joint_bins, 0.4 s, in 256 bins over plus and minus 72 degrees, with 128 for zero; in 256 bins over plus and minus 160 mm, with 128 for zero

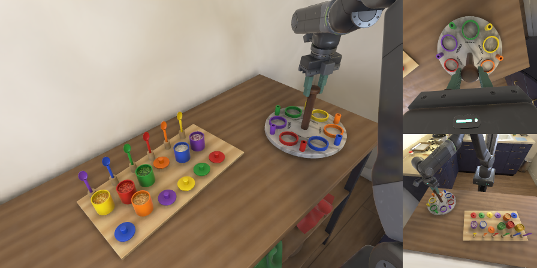R joints 30 47 62 0 71 165, 552 -358 175, 0 0 -100, -26 -97 0, 38. Torso joints 503. Base. Camera 99 313 631, 68 -36 -64, -52 -85 -7

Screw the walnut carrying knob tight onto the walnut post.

128 128 128 128 128 133 116 128 128 128 128
